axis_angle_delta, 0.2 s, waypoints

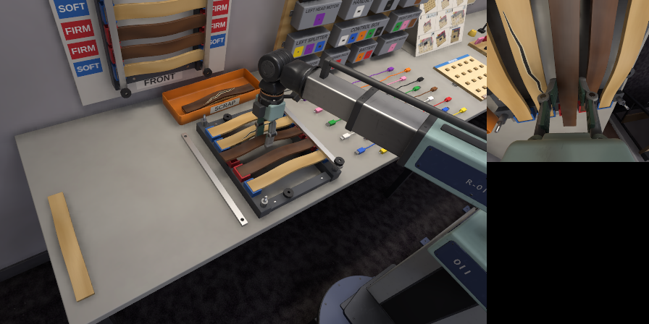R 245 -613 846, 5 17 -99, -2 99 16, 35. Base. Camera 726 -148 1517, -43 -47 -77, -84 53 14

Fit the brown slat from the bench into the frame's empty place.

position: -0.6 -0.1 -0.6; rotation: -0.99 -0.12 -0.10 4.8; gripper: 0.0
base: 0.0 0.0 0.0
